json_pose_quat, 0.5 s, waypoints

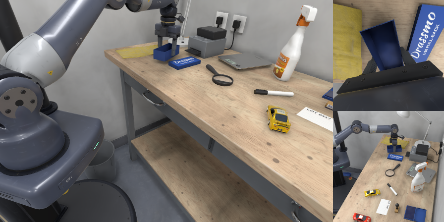R 256 623 942, 0 0 -100, 96 -28 0, 63. Camera 466 -232 1224, -18 79 -59, 97 25 4
{"arm": {"position": [0.256, 0.623, 0.942], "rotation": [0.000, 0.799, 0.601, -0.002], "gripper": 0.063}}

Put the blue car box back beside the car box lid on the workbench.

{"arm": {"position": [0.256, 0.635, 0.923], "rotation": [-0.002, 0.813, 0.582, 0.002], "gripper": 0.057}}
